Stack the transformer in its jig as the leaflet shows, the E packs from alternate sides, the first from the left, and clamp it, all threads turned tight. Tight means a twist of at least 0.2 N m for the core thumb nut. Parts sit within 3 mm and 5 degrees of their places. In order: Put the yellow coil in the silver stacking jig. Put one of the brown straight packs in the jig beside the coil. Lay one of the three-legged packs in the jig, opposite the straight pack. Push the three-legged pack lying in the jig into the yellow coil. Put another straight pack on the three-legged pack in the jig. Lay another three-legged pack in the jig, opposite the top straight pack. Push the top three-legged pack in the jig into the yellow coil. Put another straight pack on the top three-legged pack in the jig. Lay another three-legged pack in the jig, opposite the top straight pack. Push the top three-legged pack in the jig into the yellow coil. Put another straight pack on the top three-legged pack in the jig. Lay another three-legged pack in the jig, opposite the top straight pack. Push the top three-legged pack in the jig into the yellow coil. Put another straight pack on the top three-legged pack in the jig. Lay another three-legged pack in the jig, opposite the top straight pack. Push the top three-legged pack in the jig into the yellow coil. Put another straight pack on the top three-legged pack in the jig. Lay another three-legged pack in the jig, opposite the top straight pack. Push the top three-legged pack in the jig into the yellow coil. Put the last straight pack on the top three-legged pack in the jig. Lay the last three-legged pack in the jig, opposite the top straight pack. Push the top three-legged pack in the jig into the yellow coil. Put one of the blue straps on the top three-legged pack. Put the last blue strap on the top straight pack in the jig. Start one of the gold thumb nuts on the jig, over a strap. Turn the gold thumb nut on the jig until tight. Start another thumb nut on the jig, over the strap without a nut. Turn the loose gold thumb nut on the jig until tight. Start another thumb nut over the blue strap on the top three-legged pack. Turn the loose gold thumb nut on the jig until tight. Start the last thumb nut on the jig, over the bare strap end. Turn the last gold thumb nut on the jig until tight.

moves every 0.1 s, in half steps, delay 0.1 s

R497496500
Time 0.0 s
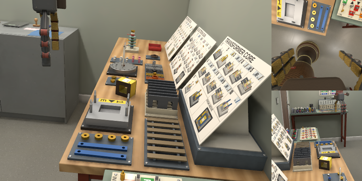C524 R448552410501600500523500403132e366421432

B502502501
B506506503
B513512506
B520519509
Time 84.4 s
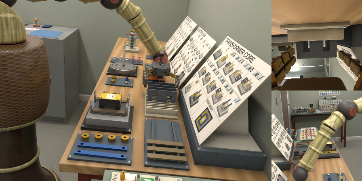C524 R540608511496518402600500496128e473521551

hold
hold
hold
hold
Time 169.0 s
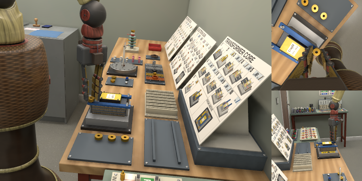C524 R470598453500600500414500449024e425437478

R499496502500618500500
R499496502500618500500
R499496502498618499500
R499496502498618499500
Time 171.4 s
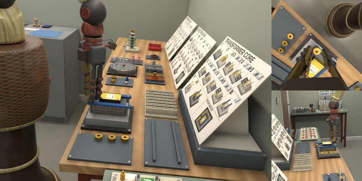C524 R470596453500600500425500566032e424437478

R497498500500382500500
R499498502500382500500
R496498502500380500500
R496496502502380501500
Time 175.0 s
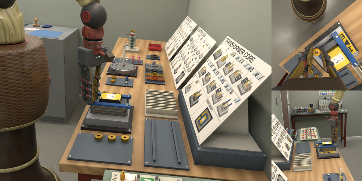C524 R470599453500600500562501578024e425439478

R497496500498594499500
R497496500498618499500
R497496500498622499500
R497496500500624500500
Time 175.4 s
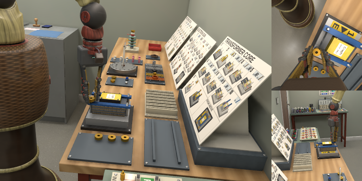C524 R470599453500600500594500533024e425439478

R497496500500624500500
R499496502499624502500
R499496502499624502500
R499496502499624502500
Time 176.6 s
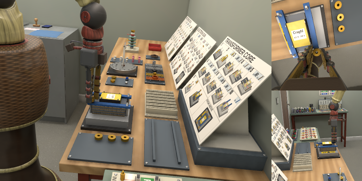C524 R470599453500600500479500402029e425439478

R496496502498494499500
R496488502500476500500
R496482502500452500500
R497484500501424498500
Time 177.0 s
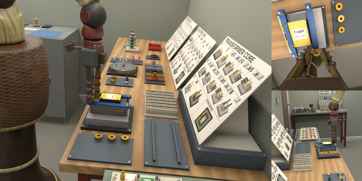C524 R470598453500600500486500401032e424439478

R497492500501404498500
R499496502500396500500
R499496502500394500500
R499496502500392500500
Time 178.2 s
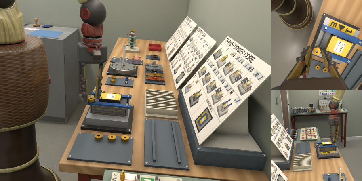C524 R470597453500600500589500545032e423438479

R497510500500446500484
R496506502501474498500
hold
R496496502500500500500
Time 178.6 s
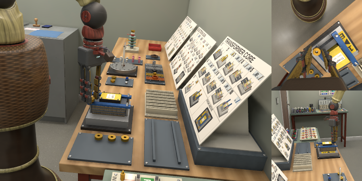C524 R470599453500600500563500578032e424439478

hold
hold
hold
hold
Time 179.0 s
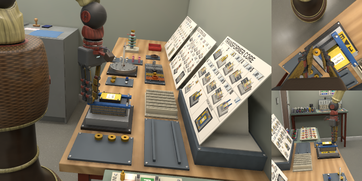C524 R470599453500600500562500578024e424439478

R497496500498508499500
R497498500498550499500
R497498500500594500500
R497498500500618500500
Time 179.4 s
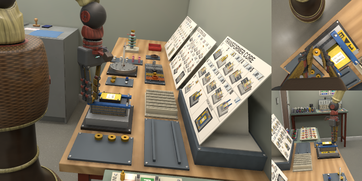C524 R470599453500600500572500569024e424439478

R497498500499624502500
R497498500499624502500
R497498500499624502500
R497498500499624502500
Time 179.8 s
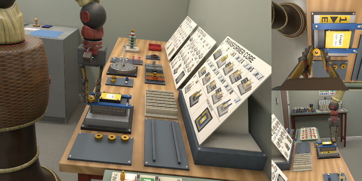C524 R470599453500600500599500489024e424439478

R497498500497624500500
R497498500498624499500
R499498502498624499500
R499498502500624500500
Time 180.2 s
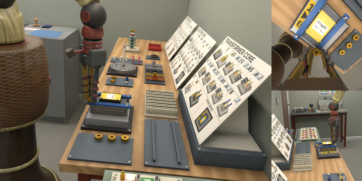C524 R470599453500600500554500416024e424439478

R499498502500616500510
R499496502500574500507
R499496502498528499500
hold
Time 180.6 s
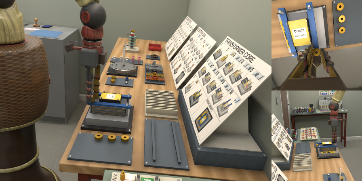C524 R470599453499600500482500402024e424439478

R497496500500500500500
R497498500
R497496500500496500500
R497488500500476500500
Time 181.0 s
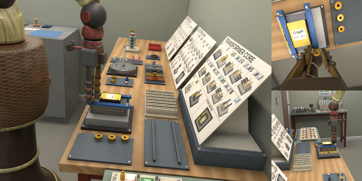C524 R470599453500600500480500402031e424439478

R497480500501452498500
R497484503501424498500
R496492502500406500500
R499498502500396500500
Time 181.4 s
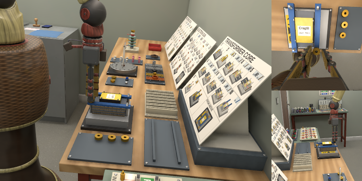C524 R470597453500600500512500401031e423438479

R500498500500392500500
R497496500500392500500
R496496502501392498500
R496496502503392500500
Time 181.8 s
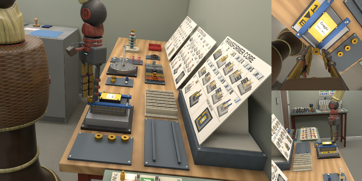C524 R470597453500600500577500436031e423438479

R497498500500394500500
R499496502500394500500
R499496502500392500500
R497498500501392498500
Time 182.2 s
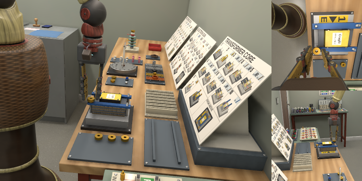C524 R470597453500600500600500508031e423438479

R497500500501398498500
R496506502500420500500
R499510502500448500500
R499508502500474500500
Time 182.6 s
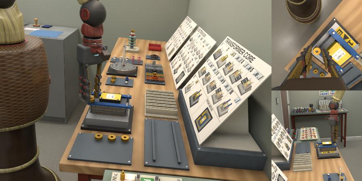C524 R470597453500600500571500570031e423438479

R497500500
hold
hold
R497496500500500500484
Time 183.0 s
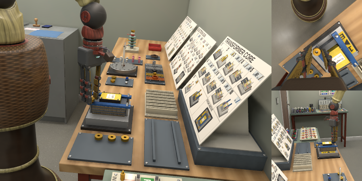C524 R470599453500600500562500578031e424439478

hold
R499498502
hold
hold
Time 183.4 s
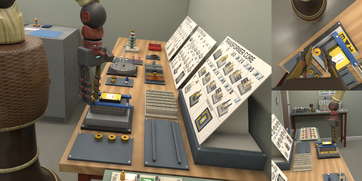C524 R470599453500600500562500578029e424439478

hold
hold
hold
R497496500500508500500
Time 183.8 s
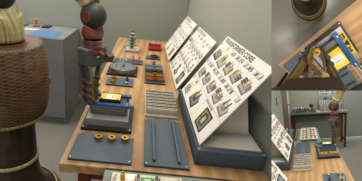C524 R470599453500600500562500578024e424439478

R497496500500550500500
R497496500500594500500
R497496500498618499500
R497496500498624499500
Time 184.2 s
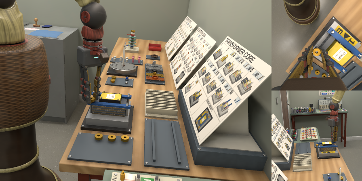C524 R470599453500600500585500553024e424439478

R499496502499624502500
R499496502499624502500
R499496502500624500500
R499496502498624499500
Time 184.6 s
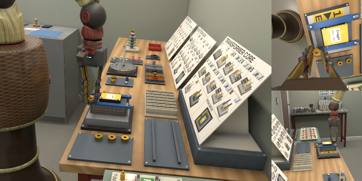C524 R470599453500600500595500468024e424440478

R499496502498624499500
R499496502498624499500
R500496500498624499500
R500496500498616499510
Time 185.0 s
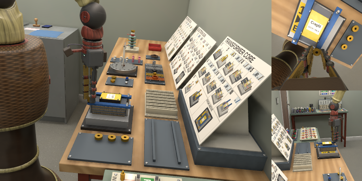C524 R470599453500600500534500406024e424440478

R500496500498574499508
R500496500498530499500
hold
hold
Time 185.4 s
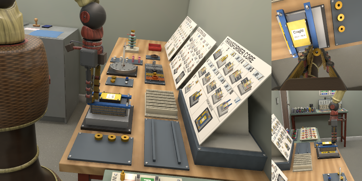C524 R470599453500600500479500402025e424440478

R496498502500498500500
R496496502500494500500
R496488502500476500500
R497480500500452500500
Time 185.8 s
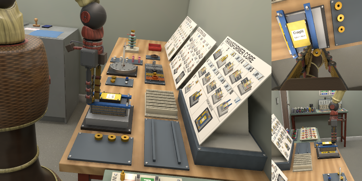C524 R470599453500600500481500402032e424440478

R497484500500424500500
R497492500500404500500
R497496500501396498500
R499496502501394498500
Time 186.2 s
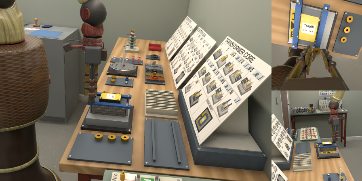C524 R470597453500600500530500405032e422438479

R497496500500392500500
R499498502500392500500
R499498502500392500500
R497498500500392500500
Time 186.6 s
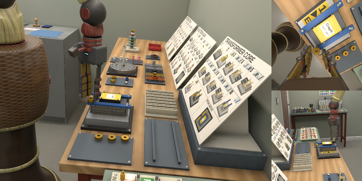C524 R470597453500600500588500452032e422438479

R497496500500394500500
R496496502503394500500
R496498502503392500500
R497500500500396500500
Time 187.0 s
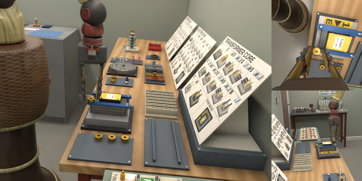C524 R470597453500600500596500527032e422438479

R499506502500420500500
R499508502500448500483
R497506500501474498500
hold
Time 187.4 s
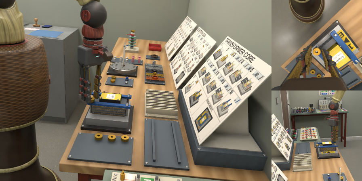C524 R470598453499600500565501576032e423439479

hold
hold
hold
hold
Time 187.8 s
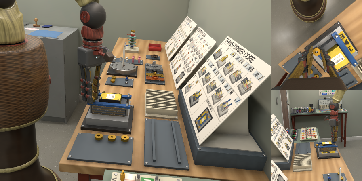C524 R470599453500600500562500578025e423440478

hold
R496496502499508502500
R496496502499550502500
R497496500499596502500
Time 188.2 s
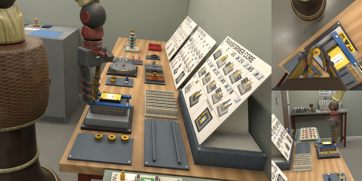C524 R470599453500600500564500577024e423440478

R497496500498620499500
R497496500497622500500
R496496502499622502500
R496498502500624500500
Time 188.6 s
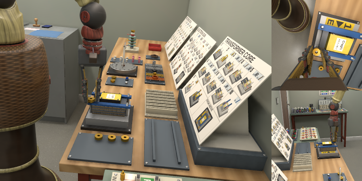C524 R470599453500600500599500512024e423440479

R496498502500624500500
R496498502500624500500
R499498502500624500500
R499498502499624502500
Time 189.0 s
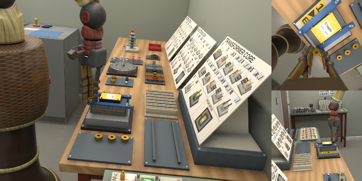C524 R470599453500600500572500430024e423440479

R499498502497624500500
R499498502498616499510
R499496502500574497508
R499496502501530498500
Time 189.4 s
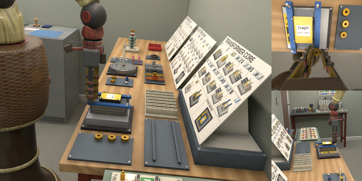C524 R470599453499600500493499400024e423440479

hold
R497498500500500500500
hold
R497494500500496500500
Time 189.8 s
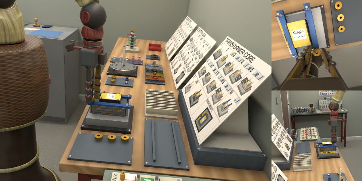C524 R470599453500600500480500402032e423440479

R499486502500476500500
R499480502500452500500
R499484502501424498500
R497492500501404498500
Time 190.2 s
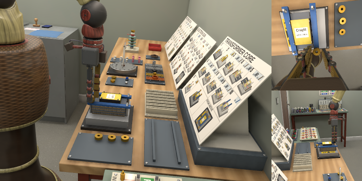C524 R470597453500600500497500400032e422439479

R497498500500396500500
R497498500500394500500
R497498503500392500500
R496498502500392500500
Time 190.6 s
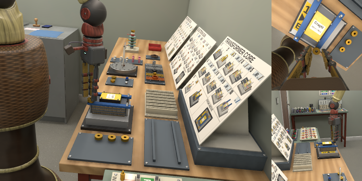C524 R470597453500600500563500422032e422439479

R497496500501392498500
R497496500501392498500
R497496500500392500500
R497498503500394500500
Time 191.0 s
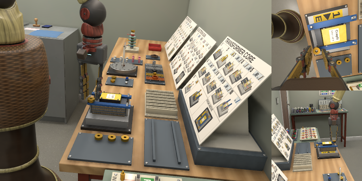C524 R470597453500600500599500489032e422439479

R499498502500394500500
R497500500500398500500
R497506500500420500500
R497510500502446501500
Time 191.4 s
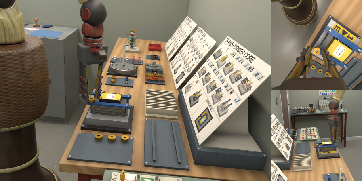C524 R470597453500600499580500560032e422439479

R497506500502474501500
R497500500501492498500
hold
hold
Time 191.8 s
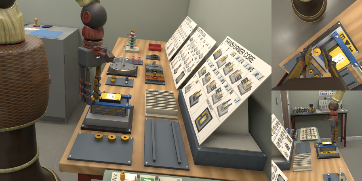C524 R470599453499600500562500578032e423440479

R499496502500500500483
hold
hold
hold
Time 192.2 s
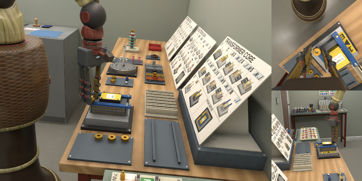C524 R470599453500600500562500578032e423440478

hold
hold
hold
hold
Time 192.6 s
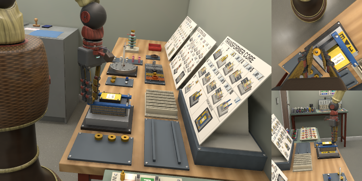C524 R470599453500600500562500578025e423440479

R497496500498508499500
R497496500498550499500
R497496500499594502500
R497496500499618502500
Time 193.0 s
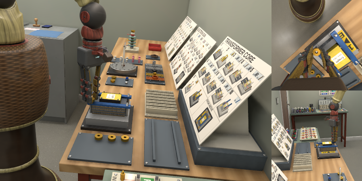C524 R470599453500600500572500569024e423440479

R497496500499624502500
R497496500497624500500
R497496500498624499500
R497496500498624499500
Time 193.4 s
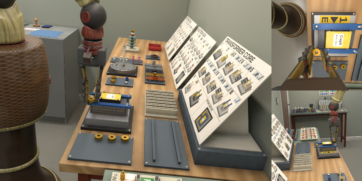C524 R470599453500600500599500490024e423440479

R497496500500626500500
R499496502499626502500
R500496503500624500500
R502498501500624500500
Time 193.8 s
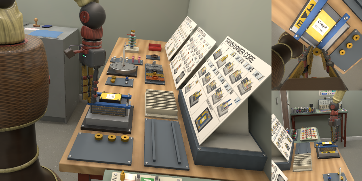C524 R470599453500600500555500416024e423440479

R500498500498618499510
R497498500500578500507
R499496502
hold
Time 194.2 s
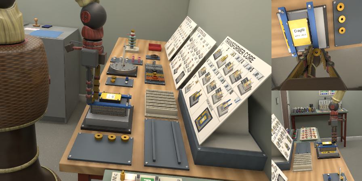C524 R470599453499600500483500402024e423440479

hold
hold
R496496502500496500500
R496488502500478500500
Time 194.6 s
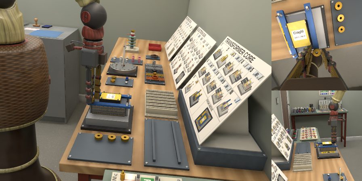C524 R470599453500600500480500402032e423440479

R497482500500452500500
R497484500501424498500
R497492500501404498500
R499496502500396500500
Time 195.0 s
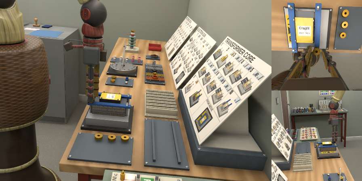C524 R470597453500600500512500401032e422439479

R499496502500394500500
R497498503500392500500
R497498503501392498500
R497496503501392498500
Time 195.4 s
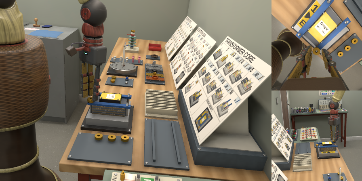C524 R470597453500600500577500436032e422439480

R496496502500392500500
R496496502500394500500
R496498502500394500500
R496498502501392498500
